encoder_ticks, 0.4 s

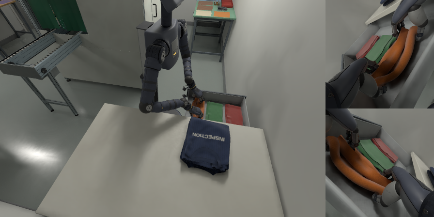R joints 2 43 -52 107 -4 -38 47, 389 -156 723, 10 4 -99, 91 39 11, 41, tips 15 19 124, 21 75 125, 4 75 125, -13 71 122, -28 75 110. L joints 8 25 -69 104 -23 -61 66, 357 19 722, 11 -2 -99, -96 26 -11, 41, tips 15 -19 124, 21 -74 125, 4 -75 126, -13 -75 122, -27 -78 110. Torso joints 761. Base. Camera 463 -1023 1767, -26 60 -75, 92 39 -1
2068,2543,1458,3267,2004,1614,2582,41,15,19,124,21,75,125,4,75,125,-13,71,122,-28,75,110,2139,2329,1266,3230,1790,1354,2795,41,15,-19,124,21,-74,125,4,-75,126,-13,-75,122,-27,-78,110,761,0,0,2048

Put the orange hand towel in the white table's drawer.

2085,2548,1445,3275,2039,1590,2569,42,15,18,124,21,75,125,4,76,126,-12,75,122,-28,78,110,2146,2325,1268,3237,1821,1334,2776,43,15,-18,124,21,-75,125,4,-77,125,-12,-76,122,-27,-78,109,761,0,0,2048
